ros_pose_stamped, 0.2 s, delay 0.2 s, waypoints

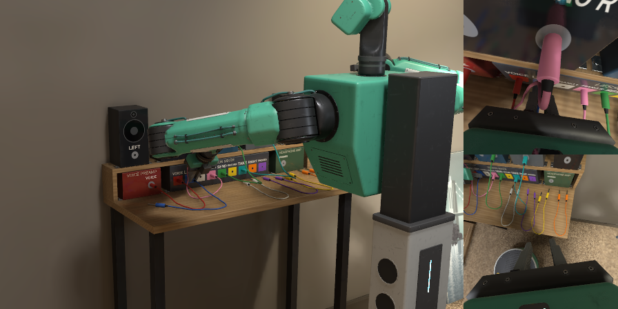R 432 -332 283, 44 16 -88, 34 -94 0, 37. L 763 138 49, 63 0 -77, 0 -100 0, 12. Base. Camera -1107 1250 632, 80 -55 -22, -57 -82 1
right_pose: {position: {x: 0.4316, y: -0.3316, z: 0.2831}, orientation: {x: -0.956, y: -0.166, z: -0.237, w: 0.041}}
right_gripper: {position: 0.0366}
left_pose: {position: {x: 0.7628, y: 0.1382, z: 0.0486}, orientation: {x: -0.942, y: -0.001, z: -0.337, w: 0.002}}
left_gripper: {position: 0.0120}
base: {forward: 0.0000, left: 0.0000, turn_left: 0.000}

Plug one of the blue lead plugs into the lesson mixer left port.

right_pose: {position: {x: 0.4331, y: -0.3321, z: 0.2822}, orientation: {x: -0.956, y: -0.166, z: -0.237, w: 0.041}}
left_pose: {position: {x: 0.7630, y: 0.1386, z: 0.0489}, orientation: {x: -0.942, y: -0.003, z: -0.334, w: 0.007}}
left_gripper: {position: 0.0000}
base: {forward: 0.0000, left: 0.0004, turn_left: 0.000}
